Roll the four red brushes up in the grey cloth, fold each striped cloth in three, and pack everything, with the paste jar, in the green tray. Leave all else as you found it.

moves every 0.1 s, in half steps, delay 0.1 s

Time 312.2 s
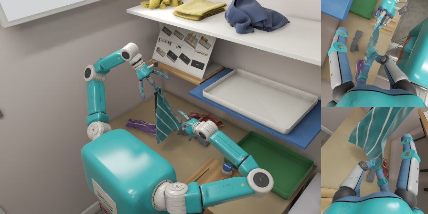C536 R515715510456551574584493554000t500498624i576500622m500506628r418500619e578709415 L480670531548585479522465409000t500501624i576500622m500491625r425500622e397664565

R505480473473494484500 L483530514511520512500
R503478475473494484500 L484530512511520512500e499506504
R503478477475494483500 L486532514510518510500
R502480479475494483500 L486534511510518510500
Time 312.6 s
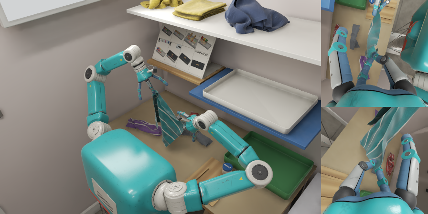C536 R516712505461570560580494559000t500498624i576500622m500506628r418500619e576699418 L477678534538590480511474404000t500501624i576500622m500491625r425500622e397666567

R499482479475496483500 L487536510510518510500
R500482480475496483500 L490536510510518510500
R499480482476494484500 L491536508510518510500
R496482484478494485500 L491538505508518509500
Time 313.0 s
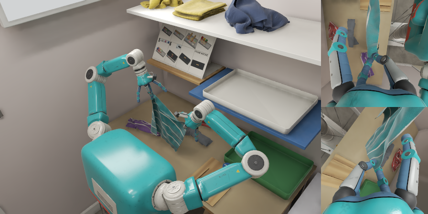C536 R516708500469584544577495563000t500498624i576500622m500506628r418500619e573691423 L474687537528594482499481402000t500500624i576500622m500491625r425500622e398669568

R496484487479496484500 L491536505508516509500
R495484489479496484500 L494534506508514509500
R493484487480496485500 L496532504507514507500
R496486490483496488500 L496532501507514507500e503504503
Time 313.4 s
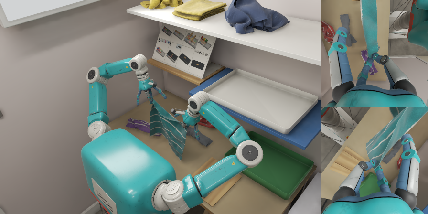C536 R516706497478593529574497567000t500498624i576500622m500506628r417500619e569684429 L473695538520597484489486402000t500500624i576500622m500491625r425500622e399671570

R495488491485498490500 L496528501507512507500
R495488491485498490500 L497524500506510506500
R494488494489498491500 L499520501504508504500
R494490497490498493500 L500518500504508504500
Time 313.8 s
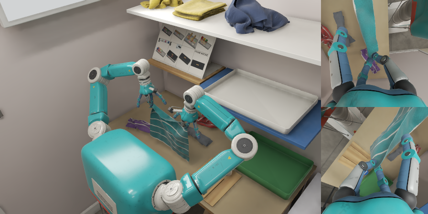C536 R515703495484597519573499568000t500498624i576500622m500506628r417500619e565680433 L472701539514598487482490402000t500500624i576500622m500491625r425500622e400672571

R496494496493498496500 L499512499503506503500
hold
hold
hold
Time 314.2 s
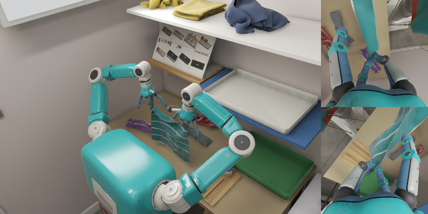C536 R515703495486598516572499569000t500498624i576500622m500506628r417500619e564679435 L472703539512598488479490403000t500500624i576500622m500491625r425500622e401673571

R499496499
hold
hold
hold
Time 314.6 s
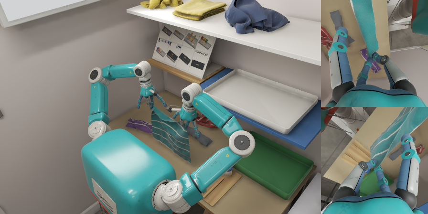C536 R515703495486598516572499569000t500498624i576500622m500506628r417500619e564679435 L472703539512598488479490403000t500500624i576500622m500491625r425500622e401673571

hold
R499498499
hold
hold
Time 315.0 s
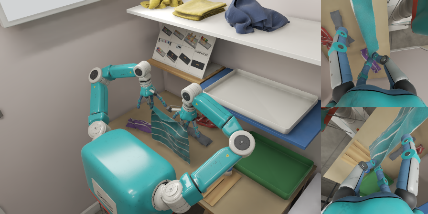C536 R515703495486598516572499569000t500498624i576500622m500506628r417500619e564679435 L472703539512598488479490403000t500500624i576500622m500491625r425500622e401673571

hold
hold
hold
hold
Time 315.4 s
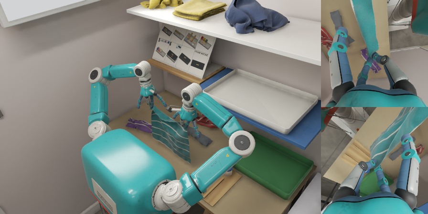C536 R515703495486598516572499569000t500498624i576500622m500506628r417500619e564679435 L472703539512598488479490403000t500500624i576500622m500491625r425500622e401673571

hold
hold
hold
R497508497 L497508497
R497518497 L497520497
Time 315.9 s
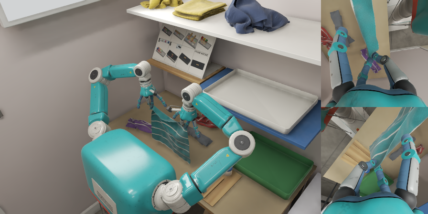C536 R515703495486598516572499569000t500498624i576500622m500506628r417500619e564679435 L472703539512598488479490403000t500500624i576500622m500491625r425500622e401673571

R497528497 L497530497
R499536499e507512496 L496536496501500501500
R503538503501500499500 L499540499503500500500
R510536507503500494500 L504540504
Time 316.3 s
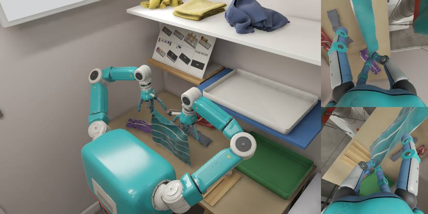C536 R514711495486598516572499569000t500498624i576500622m500506628r417500619e566682434 L472711538512599488479491403000t500500624i576500622m500491625r425500622e400676573

R517530514504502493500 L510536510504498496500e499508504
R518528519504502493500 L515532513506498494500e500504503
R521526519504502493500 L518528516507500493500
R521526519504502493500 L521530519509500495500
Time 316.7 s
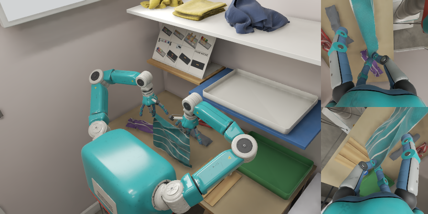C536 R518718498491598519573494568000t500498624i576500622m500506628r417500619e567685434 L475719541515599492480495402000t500500624i576500622m500491625r425500622e400677574

R521526522504502493500 L522528520509498495500
R519526520503500492500 L522528520507498496500
R521526519504500490500 L521526519507498493500
R521526519506502492500 L521526519507498493500
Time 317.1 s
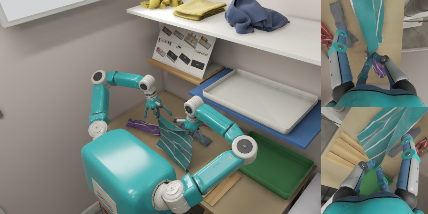C536 R523724503497598521573488567000t500498624i576500622m500506628r417500619e568688436 L480726546518598498481501402000t500500624i576500622m500491625r425500622e403680575

R521526519504502493500 L521528519509500495500
R521526519504502493500 L521528519507500496500
R519526520504502493500 L521528519506498494500
R518526519504502493500 L521526519509498495500
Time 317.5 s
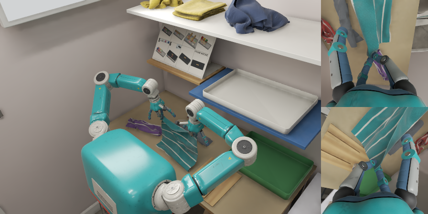C536 R528731508502597525573481565000t500498624i576500622m500506628r417500619e568691437 L485733551522597503482507402000t500500624i576500622m500491625r425500622e405683576

R521526519504500493500 L521526522509500495500
R521526519504500493500 L522526520507500493500
R517524517503502492500 L519524517506498494500
R514520514504502493500 L514520514506498497500e511502500
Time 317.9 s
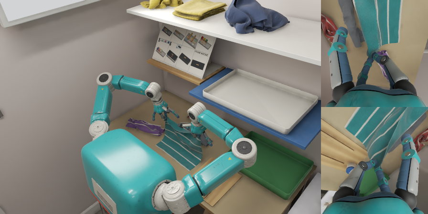C536 R533737513508596527573476564000t500498624i576500622m500506628r417500619e568694438 L490739555526596509483513402000t500500624i576500622m500491625r425500622e408686578

R513514510 L510514510506500497500
R508508506501500496500 L508508506
R503502503 L504504501501500499500
hold
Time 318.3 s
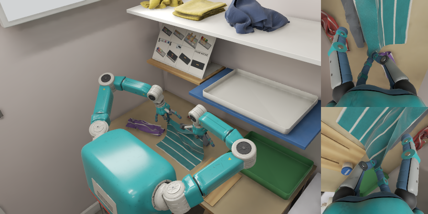C536 R536740515511595529572472564000t500498624i576500622m500506628r417500619e569696439 L493742558528595512483517403000t500500624i576500622m500491625r425500622e410686578

hold
hold
hold
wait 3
R503504503501500499500 L504504504
